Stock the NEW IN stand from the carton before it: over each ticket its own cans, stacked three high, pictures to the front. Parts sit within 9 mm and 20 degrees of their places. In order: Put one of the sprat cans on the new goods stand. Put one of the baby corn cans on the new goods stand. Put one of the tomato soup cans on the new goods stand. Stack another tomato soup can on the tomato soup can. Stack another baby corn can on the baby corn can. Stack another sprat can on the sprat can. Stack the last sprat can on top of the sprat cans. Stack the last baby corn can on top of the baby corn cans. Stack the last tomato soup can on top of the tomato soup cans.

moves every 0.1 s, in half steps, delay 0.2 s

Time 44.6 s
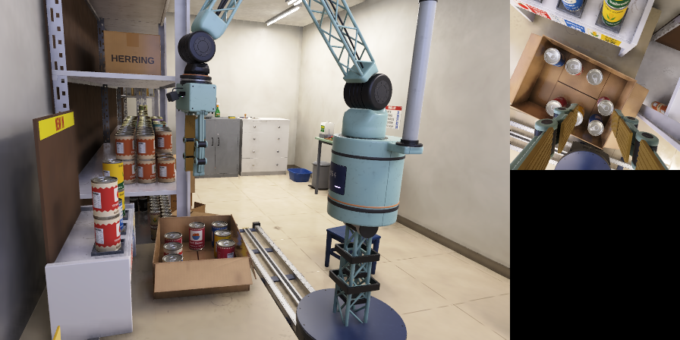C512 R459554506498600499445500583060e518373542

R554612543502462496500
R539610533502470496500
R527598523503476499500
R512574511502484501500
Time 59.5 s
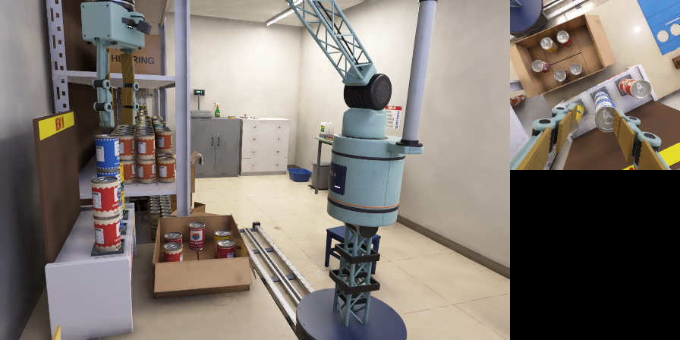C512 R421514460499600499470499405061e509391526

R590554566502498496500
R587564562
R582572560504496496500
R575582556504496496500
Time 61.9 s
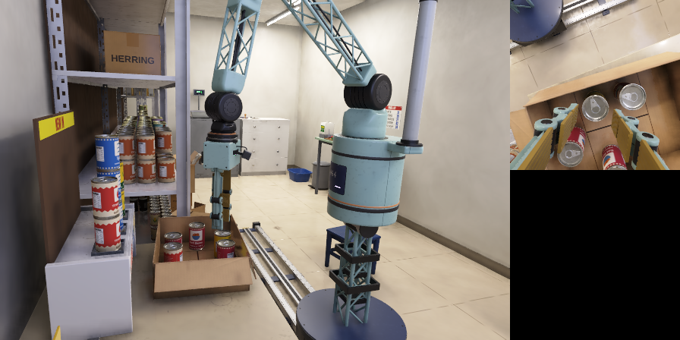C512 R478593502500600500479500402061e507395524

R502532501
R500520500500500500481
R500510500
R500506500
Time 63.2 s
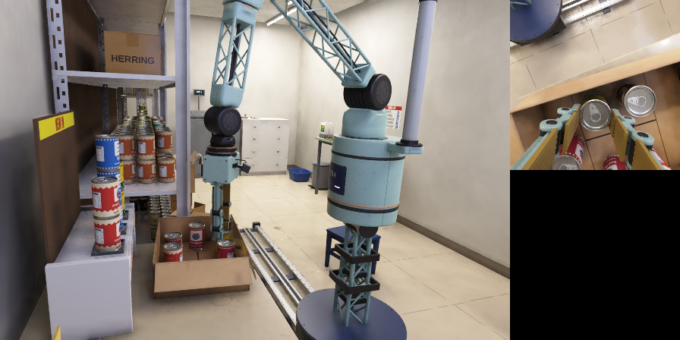C512 R478598502500600500479500402051e504400521

R472378493
R459376488
R448382483
R442384482
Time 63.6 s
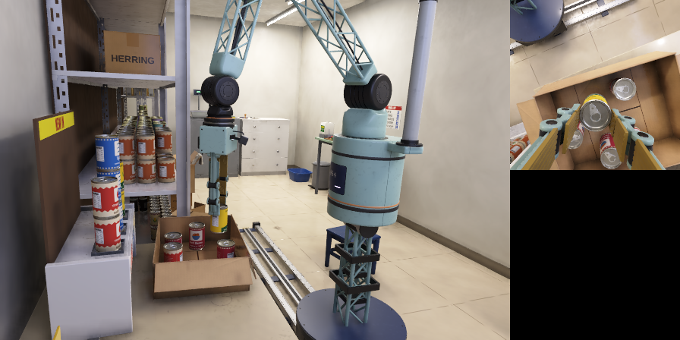C512 R474578501500600500479500402051e512387528

R434386480
R430390478499498502500
R425396475
R421400474
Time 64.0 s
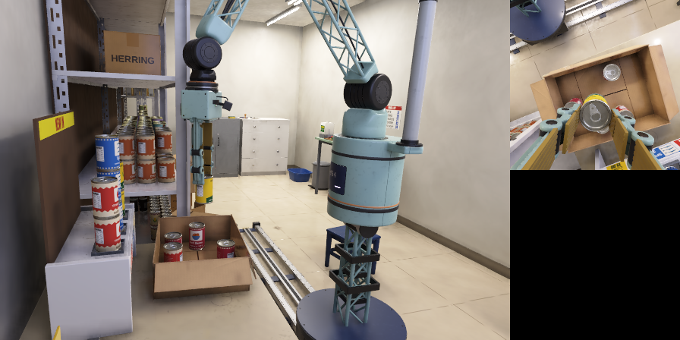C512 R462554497501600500479500402051e519375536

R413406472499498502500
R407410471
R399420469499498502500
R392432465
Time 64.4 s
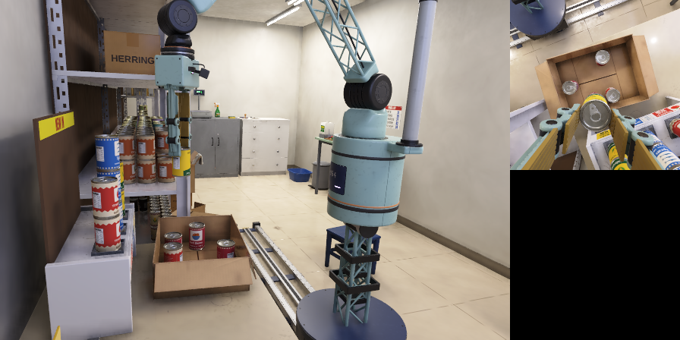C512 R446533491501600500480500402051e520372540

R384448464
R382464463
R389484466
R404500469
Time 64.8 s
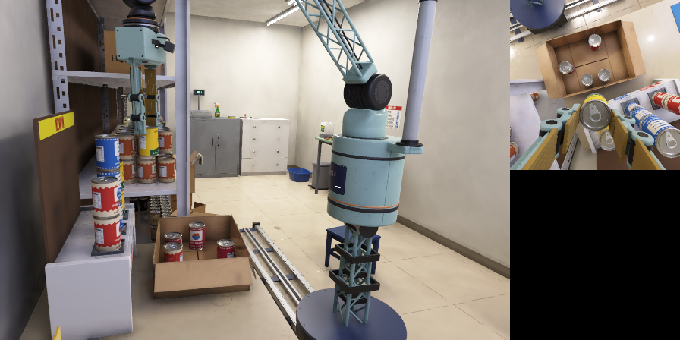C512 R424520485502600501481501402051e513378539

R429510477497498505500
R452510485
R477504493
R490502497
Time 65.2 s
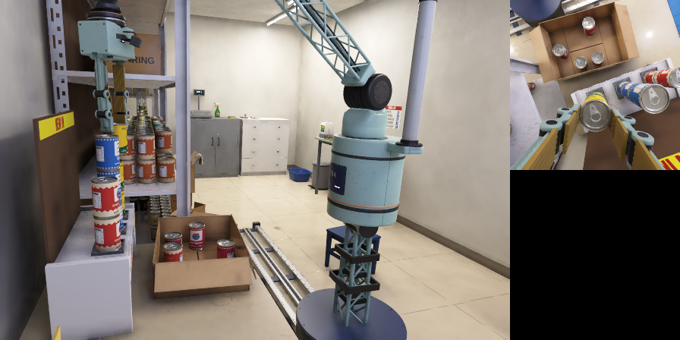C512 R407519479502600500482501402051e501393535

hold
hold
R500510500
R500520500
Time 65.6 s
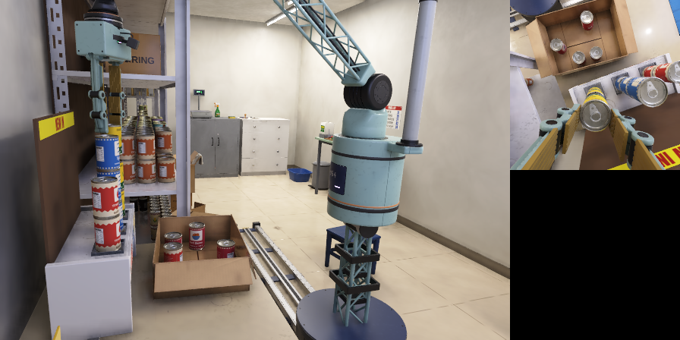C512 R405520478500600500482500402051e500394535

R500524500
R500518500
hold
R500502500
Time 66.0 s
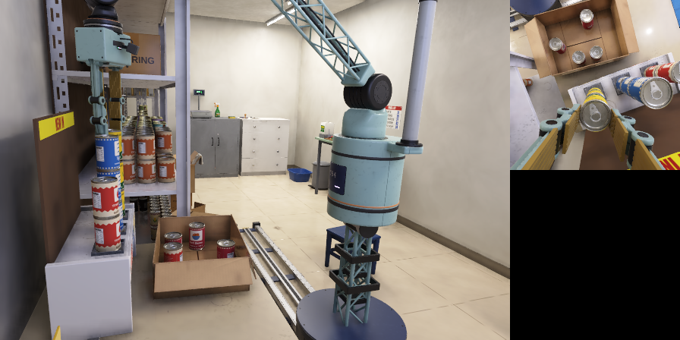C512 R405523478500600500482500402051e499396535

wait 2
R500502500500500500514
hold
R500500500
hold
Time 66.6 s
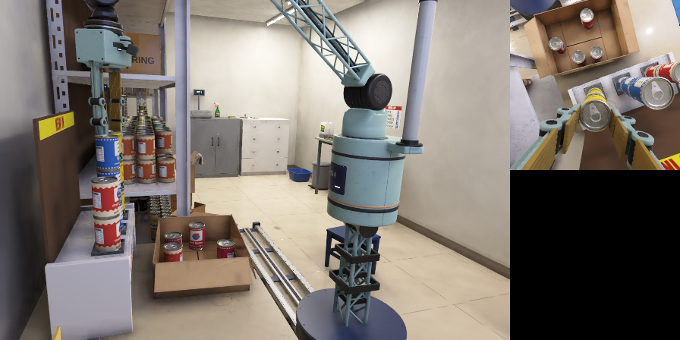C512 R405524478500600500482500402054e499396534

hold
hold
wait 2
R503480499
R507460499
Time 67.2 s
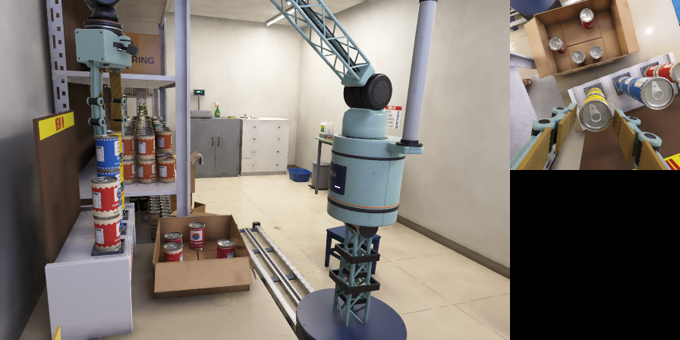C512 R405524478500600500482500402065e499396534

R532454498
R559470494500500500495
R588502491
R601528491
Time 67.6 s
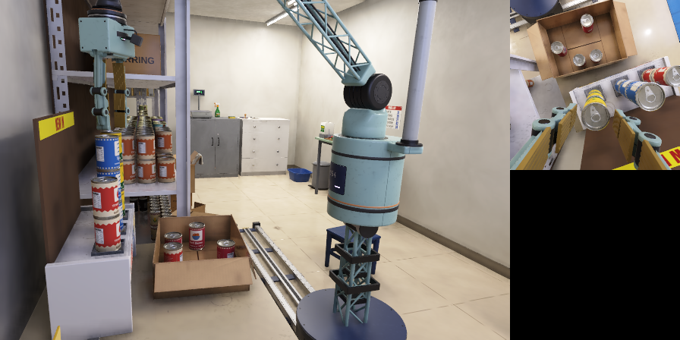C512 R411517478500600499482499402063e505389536

R598560492
R588582491501502498500
R575598493
R564606494
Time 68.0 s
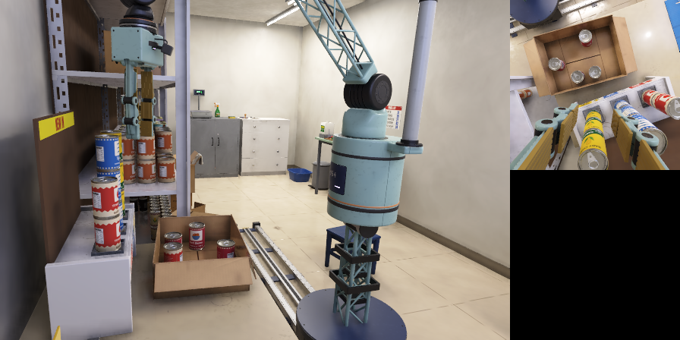C512 R428525476499600500482499402060e513381535

R551612497
R542616497499502497500
R535618498
R530618497
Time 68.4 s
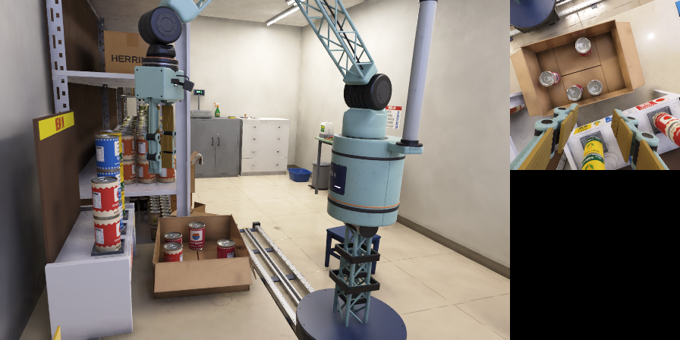C512 R442550475500600500480500402060e512387527

R523620498500502500500
R519620498
R513606500
R509588500
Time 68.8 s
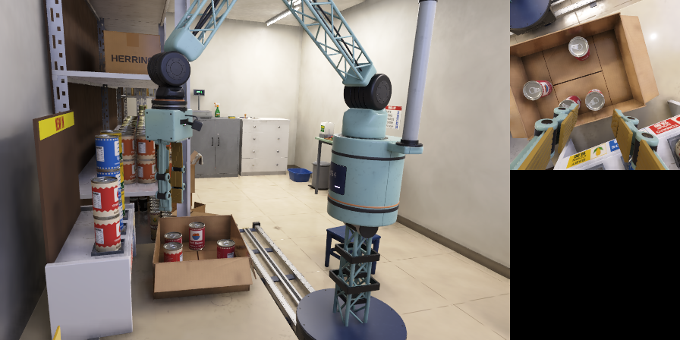C512 R447576475501600501479501402060e506400520

R503564499
R501542498
R500518500
R500506500
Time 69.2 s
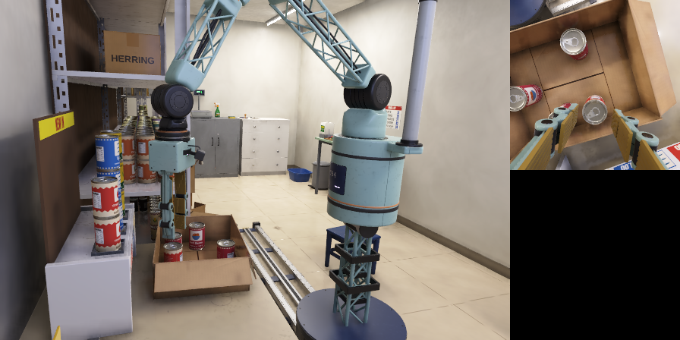C512 R448589475501600501479501402060e502408516

hold
hold
R500518500
R502538501
